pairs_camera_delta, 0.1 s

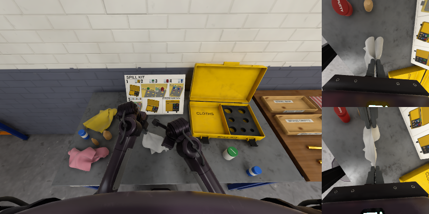R 32 170 641, -15 44 88, 39 -80 46, 2. L -85 132 671, 24 56 79, 34 -81 48, 5. Base. Head 0 52. Camera 796, 0 -62 -78

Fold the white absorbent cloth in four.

R: position x=+3 y=-11 z=+3 rotation rx=+1.4 ry=-4.3 rz=-6.2 grip=-2 | L: position x=-2 y=+1 z=-6 rotation rx=+1.4 ry=-4.6 rz=-6.6 grip=+2 | base forward=+0 left=+0 turn_left=+0.0
